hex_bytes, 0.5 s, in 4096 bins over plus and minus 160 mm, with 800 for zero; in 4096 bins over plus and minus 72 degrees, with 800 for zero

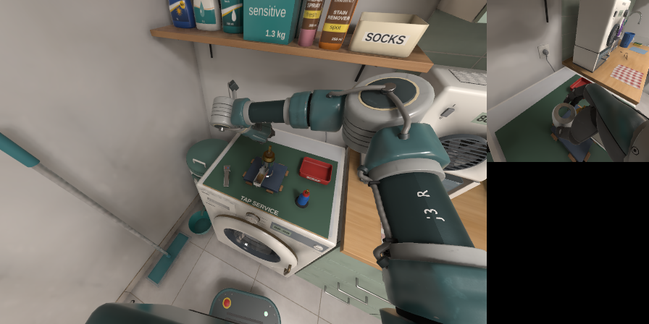R 55 394 495, 0 84 54, 100 1 -2, 46, tips 16 16 124, 24 77 126, 6 77 125, -10 42 56, -22 42 51. Base. Head 12 48. Camera 601, 0 75 66, 100 0 0

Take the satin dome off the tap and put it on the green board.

7735ADCA1862803765AC2800800800800800800800800800800800800800800800800800800800800
